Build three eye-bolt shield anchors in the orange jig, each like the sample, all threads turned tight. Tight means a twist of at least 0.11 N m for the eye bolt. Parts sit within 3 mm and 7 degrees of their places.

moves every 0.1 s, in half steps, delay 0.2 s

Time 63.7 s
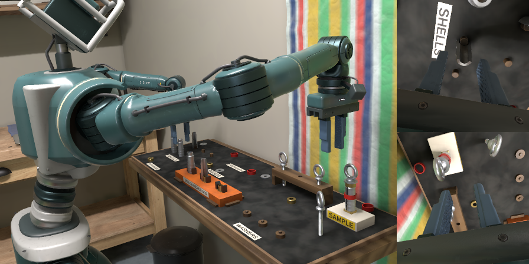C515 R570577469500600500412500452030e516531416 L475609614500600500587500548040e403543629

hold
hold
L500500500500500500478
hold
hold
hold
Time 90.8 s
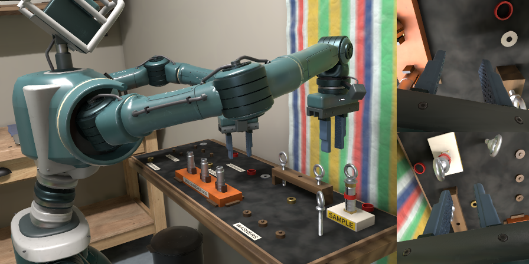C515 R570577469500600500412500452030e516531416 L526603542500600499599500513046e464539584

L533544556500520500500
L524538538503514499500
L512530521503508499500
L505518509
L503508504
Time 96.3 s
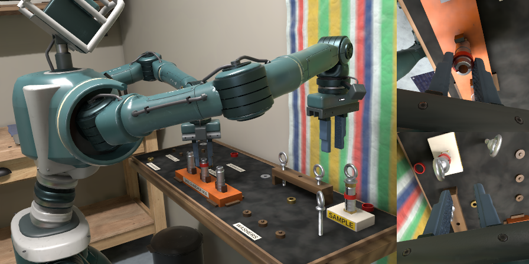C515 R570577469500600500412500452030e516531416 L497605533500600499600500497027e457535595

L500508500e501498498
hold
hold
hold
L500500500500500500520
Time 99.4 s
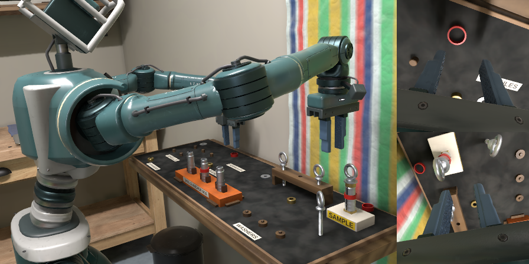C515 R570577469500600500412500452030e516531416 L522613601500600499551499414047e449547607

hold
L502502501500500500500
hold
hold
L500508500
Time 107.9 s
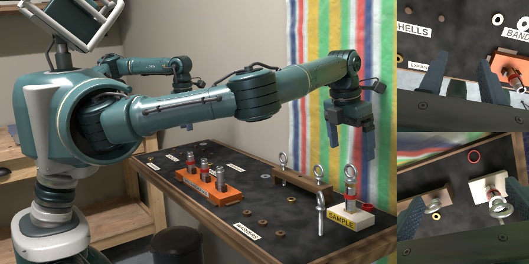C515 R588590486514599508545501411106e524539432 L483589595500600499547499412040e413534626

R506588505 L496508576
R502568501 L498512555
R501546498 L498516532
R500526500 L498514517
R500510500
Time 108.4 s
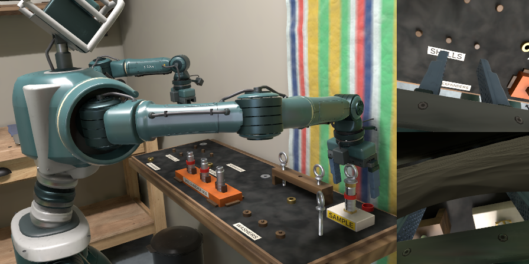C515 R590613488515598508548500412106e525548435 L481591615500600500547500412040e407537627

hold
hold
R504502500
R509504500
R509510500
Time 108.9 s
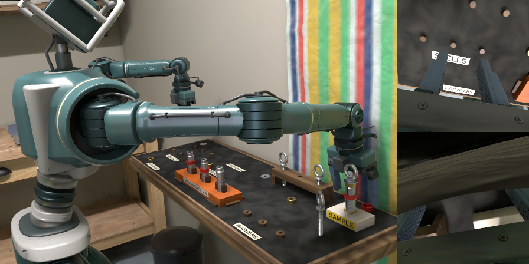C515 R591616488515598508548500412106e525548436 L481592616500600500547500412040e407537627

R504514500
R503518499
R500520500
R500516500
R500510500
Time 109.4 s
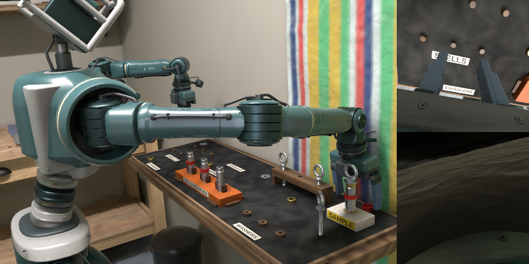C515 R592620488515598508548500412106e525551437 L481592616500600500547500412040e407537627

R500504500
R500502500
hold
hold
R500500500500500500460
R500500500500500500460
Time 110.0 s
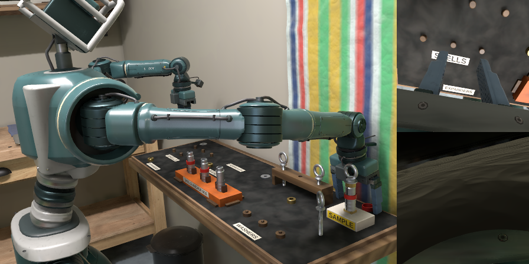C515 R592621488515598508548500412106e525551438 L481592616500600500547500412040e407537627

R500500500500500500460
R500500500500500500460
R500500500500500500460
R500500500500500500460
R500500500500500500460
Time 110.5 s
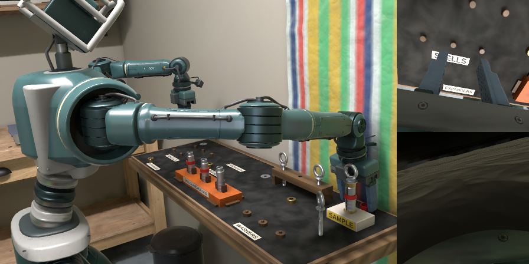C515 R592621488515598508548500412067e525551438 L481592616500600500547500412040e407537627

R500500500500500500466
hold
hold
hold
hold
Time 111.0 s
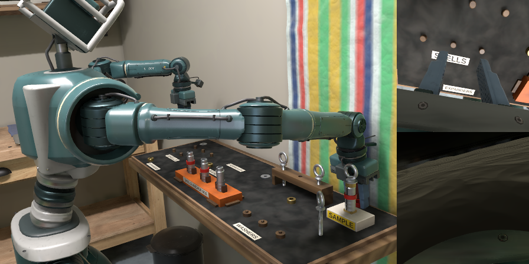C515 R592621488515598508548500412026e525551438 L481592616500600500547500412040e407537627

R500498500
R500486500
R498468499
R496444500
R490424502
R476412508e494452479
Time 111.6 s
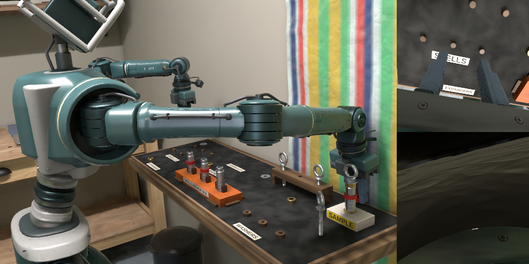C515 R592615488515598508548500412026e525548436 L481592616500600500547500412040e407537627

R458410513
R439416519
R424426523
R414440525
R409452527
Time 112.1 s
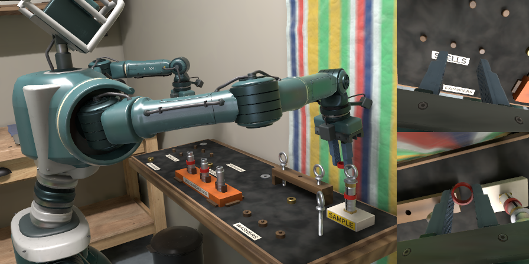C515 R579592491516598508548500412026e522537428 L481592616500600500547500412040e407537627

R405462531
R400470532
R398478532502500501500e492480489
R398484532
R397492534
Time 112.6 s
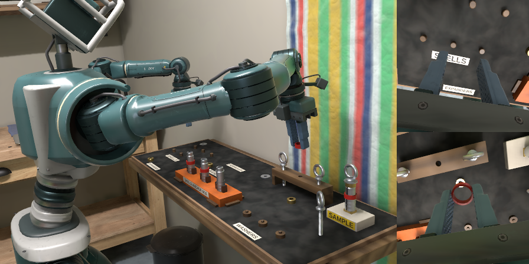C515 R553582499516598508548500412026e519532423 L481592616500600500547500412040e407537627

R397500534
R397506534
R398512532500500500500
R400522532e508486537
R406532530e509488545
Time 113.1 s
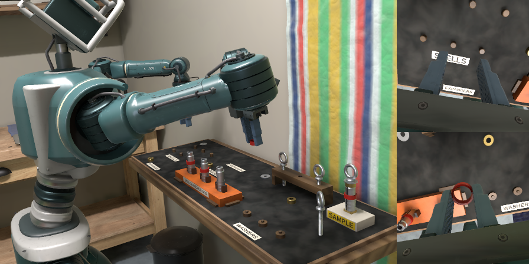C515 R525582507516598508548500412026e520528427 L481592616500600500547500412040e407537627

R423542525
R445546518
R469542509
R485532504
R495516502
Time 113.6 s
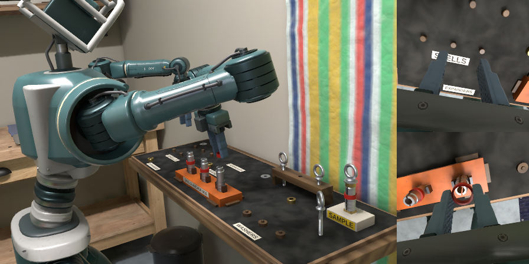C515 R507593513516598508548499412026e523529437 L481592616500600500547500412040e407537627

hold
hold
R502508501499500502500
R502518501
R502520501499498502500
R500516500
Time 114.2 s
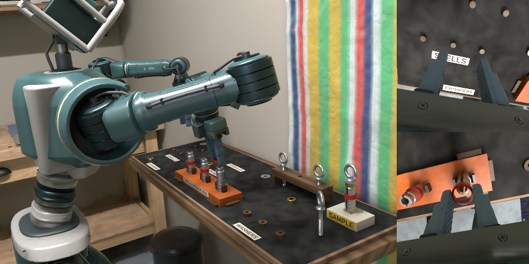C515 R506596513515599508548500412026e524531438 L481592616500600500547500412040e407537627

R500514500
R500514500
R500514500
R500514500
R500520500
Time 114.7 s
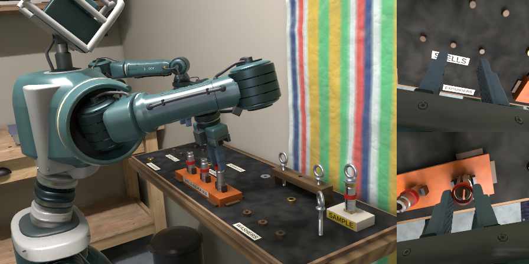C515 R506600513514599508548500412026e524533439 L481592616500600500547500412040e407537627

R500526500
R500528500
R500522500
R500514500
R500508500
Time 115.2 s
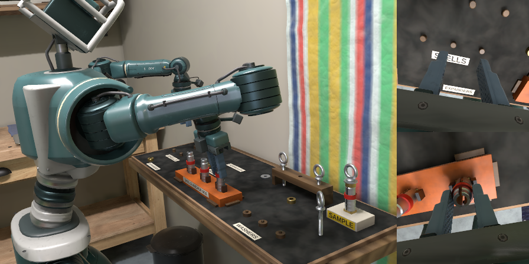C515 R506607513514599508548500412026e525536440 L481592616500600500547500412040e407537627

R500504500
hold
hold
R500500500500500500514
hold
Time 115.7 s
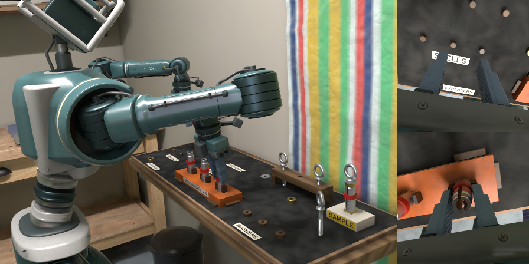C515 R506608513514599508548500412027e525537440 L481592616500600500547500412040e407537627

hold
hold
R500492500e498490499
R500480500e496482498
R503460499
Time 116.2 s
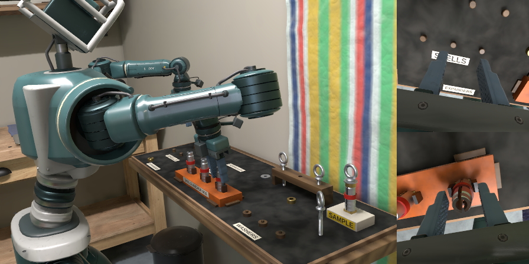C515 R506608513514599508548500412040e525536440 L481592616500600500547500412040e407538627

R508436497
R528430484499500502500 L502496496
R555440464497500505500 L505492489
R577452451497500507500 L512494475500496500500
R586462446497500507500 L524506456500490500500e530490493
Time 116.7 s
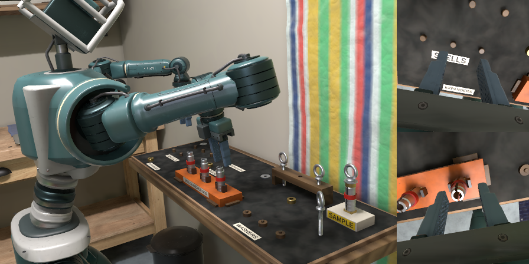C515 R512593510512599507548500413040e522530432 L481591615500600500548500412040e408537627

R587466444495500506500 L532522440500488500500
R587470444495500506500 L538534432500486500500
R587474444495500506500 L539544428499484502500
R589476445495500506500e490498480 L540550426498484499500
R589478445497500505500e493496488 L538552427498484499500
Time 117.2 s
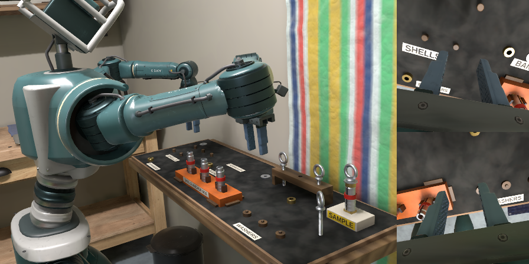C515 R536584495506600504549500413040e518532419 L490598599499600500557500418040e420537624

R588480447497500505500e496498494 L535554433500484500500
R580488450496502505500 L531552442500488500500
R570496456496500505500 L524546456500492500500
R553504468496500503500 L516538472498494499500
R534510481497500501500 L510528485499496497500
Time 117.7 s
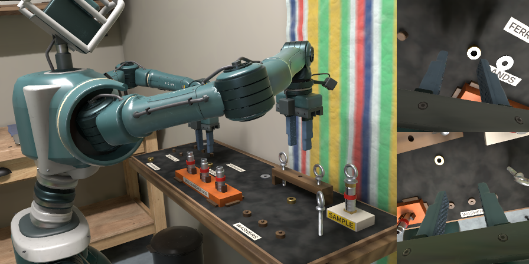C515 R558579482500600501548501412040e517532418 L499611583499600500567501426040e435543618

R516510490 L503518493
R505506498500500500500 L502508496500500500500
L500500500
R500500500
hold
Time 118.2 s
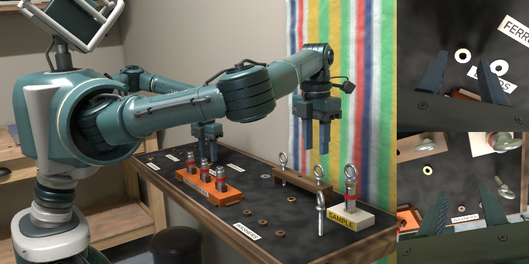C515 R563581479499600500548500412040e518533419 L500616580500600500569500427040e437545617

hold
L500510500
L502518501
L500524500
L500524500
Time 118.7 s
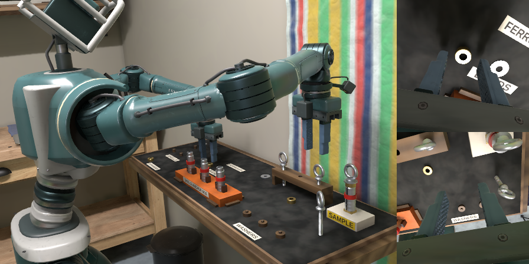C515 R563581479500600500548500412040e518533419 L500618581500600500569500427040e437546617

L500518500
L501510498
L500506500
L500502500
hold
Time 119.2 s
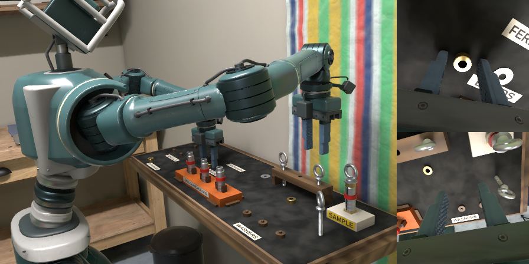C515 R563581479500600500548500412040e518533419 L500622580500600500568500427040e437548616

hold
L500500500500500500480
hold
hold
hold
hold
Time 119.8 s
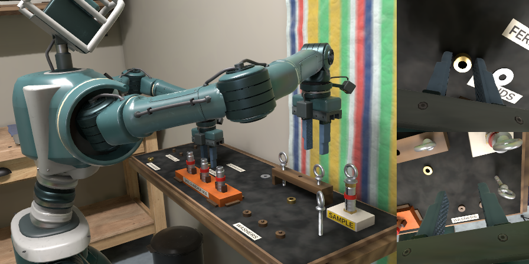C515 R563581479500600500548500412040e518533419 L500622580500600500569500427023e437548616

hold
Re500500500 L500492500e500488500
L498480499
L495462491
L488444479
L481428462
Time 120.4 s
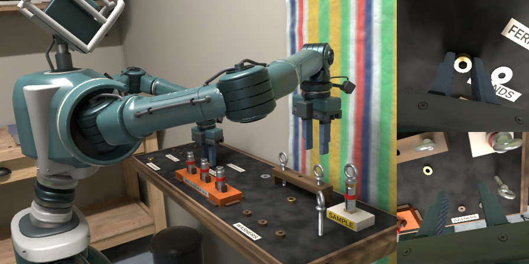C515 R563581479500600500548500412040e518533419 L500619580500600500569500427022e437545616

L469424445
L463428433
L461436425
L462450428
L465466434
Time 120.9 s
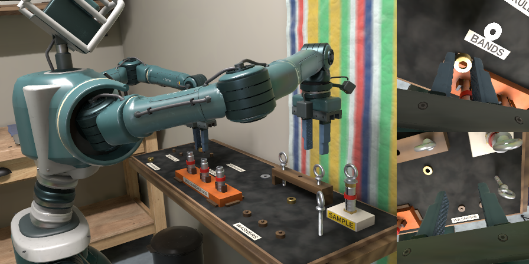C515 R563581479500600500548500412040e518533419 L493600567500600500569500427022e437536615

L473484451e514480485
L484502470
L492510485
hold
hold
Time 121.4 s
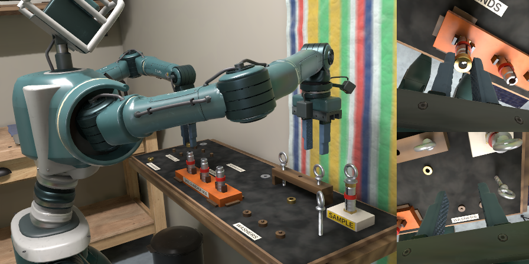C515 R563581479500600500548500412040e518533419 L486594553500600500569500427022e440532612

hold
L500508500
L500514500
L500516500
L500514500
L500510500
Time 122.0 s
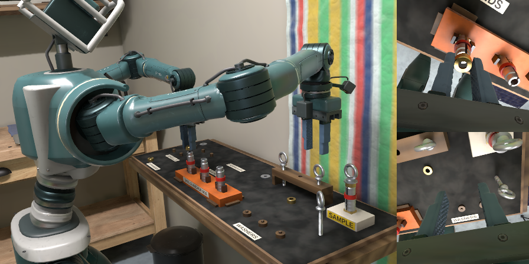C515 R563581479500600500548500412040e518533419 L486597553500600500569500427022e441533612

L500508500
L500508500
L500508500
L500508500
L500506500
